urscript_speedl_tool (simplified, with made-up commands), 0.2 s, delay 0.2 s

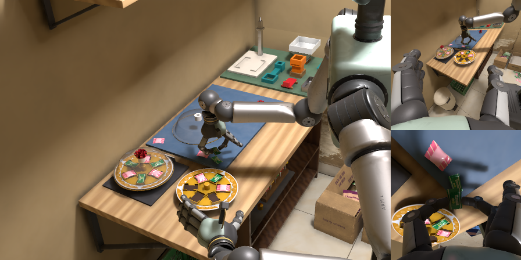R -15 1160 1514, 5 100 2, 92 -6 40, 21, tips 0 -21 129, 23 91 138, 0 17 131, -23 95 136. L -32 879 900, -13 22 97, 95 32 5, 126, tips 0 76 145, 23 -74 147, 0 -74 147, -23 -74 147. Camera 1230, -5 57 82, 100 8 0

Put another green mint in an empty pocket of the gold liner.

right: speedl(in_tool([-0.073, -0.193, -0.007, -0.04, 0.06, -1.21]), a=5)
right: rq_move(243)
right: set_thumb([0.000, 0.000, 0.000])
right: set_index([0.000, 0.000, 0.000])
right: set_middle([0.000, 0.000, 0.000])
right: set_ring([0.000, 0.000, 0.000])
left: speedl(in_tool([0.000, 0.000, 0.000, 0.00, 0.00, 0.00]), a=5)
left: rq_move(0)
left: set_thumb([0.000, 0.000, 0.000])
left: set_index([0.000, 0.000, 0.000])
left: set_middle([0.000, 0.000, 0.000])
left: set_ring([0.000, 0.000, 0.000])
